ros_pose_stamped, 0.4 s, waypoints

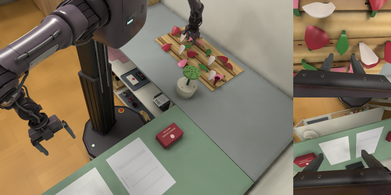R 68 -449 975, 42 0 -91, 42 89 19, 110. L 211 670 819, 1 21 -98, -88 47 9, 49. Base. Camera 500 -616 1822, -24 54 -81, 86 50 8
right_pose: {position: {x: 0.0681, y: -0.4490, z: 0.9755}, orientation: {x: 0.233, y: 0.948, z: 0.050, w: 0.209}}
right_gripper: {position: 0.1100}
left_pose: {position: {x: 0.2110, y: 0.6704, z: 0.8192}, orientation: {x: -0.506, y: 0.856, z: 0.087, w: 0.059}}
left_gripper: {position: 0.0493}
base: {forward: 0.0000, left: 0.0000, turn_left: 0.000}

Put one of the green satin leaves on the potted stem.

right_pose: {position: {x: 0.0681, y: -0.4490, z: 0.9756}, orientation: {x: 0.233, y: 0.948, z: 0.050, w: 0.209}}
left_pose: {position: {x: 0.2113, y: 0.6751, z: 0.7768}, orientation: {x: -0.505, y: 0.856, z: 0.089, w: 0.061}}
